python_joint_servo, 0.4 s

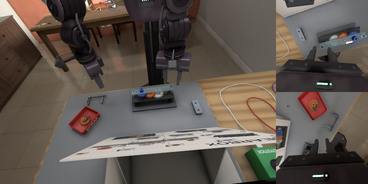R joints 124 51 -132 114 -69 13 -156, 440 -255 151, 0 0 -100, -83 -56 0, 24. L joints 105 19 -109 102 -73 10 156, 443 42 136, 0 0 -100, -28 -96 0, 38. Torso joints 729. Base. Camera 831 -26 523, -66 -13 -74, -4 99 -14
right.servo_j([2.161, 0.886, -2.297, 1.993, -1.200, 0.227, -2.725])
right.gripper.move(0.024)
left.servo_j([1.831, 0.338, -1.907, 1.785, -1.274, 0.181, 2.726])
left.gripper.move(0.038)
torso.move(0.729)
base.move(0.000, 0.000, 0.000)

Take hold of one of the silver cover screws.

left.servo_j([1.825, 0.337, -1.909, 1.784, -1.272, 0.176, 2.724])
